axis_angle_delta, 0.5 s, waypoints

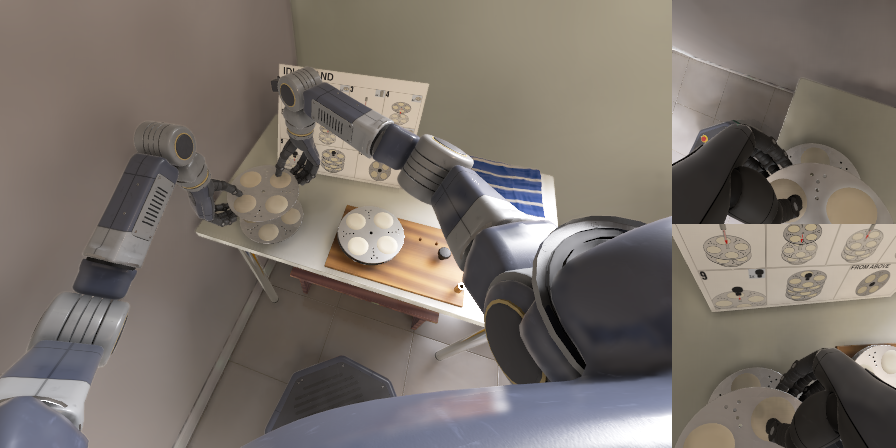R 621 -64 150, -14 67 -73, 20 -71 -68, 26, tips 15 26 124, 21 67 125, 4 68 125, -13 68 122, -27 70 109. L 577 79 151, 26 -63 -73, 23 -70 68, 27, tips 15 -26 125, 21 -68 126, 3 -67 125, -13 -68 122, -28 -70 109. Base. Camera 101 -22 709, 50 -17 -85, -32 -95 0

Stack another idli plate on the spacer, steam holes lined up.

right position: 0.0 0.0 -2.2; gripper: 2.5; thumb: 0.0 0.0 0.0; index: -0.1 -0.1 0.0; middle: 0.0 -0.2 0.0; ring: 0.1 -0.1 0.0; little: 0.0 0.0 0.0
left position: 0.0 0.0 -2.2; rotation: 0.12 -0.04 0.99 0.4; gripper: 2.5; thumb: 0.0 0.0 0.0; index: 0.0 0.0 0.0; middle: 0.1 0.2 0.0; ring: 0.0 0.0 0.0; little: 0.0 0.0 0.0
base: 0.0 0.0 0.0
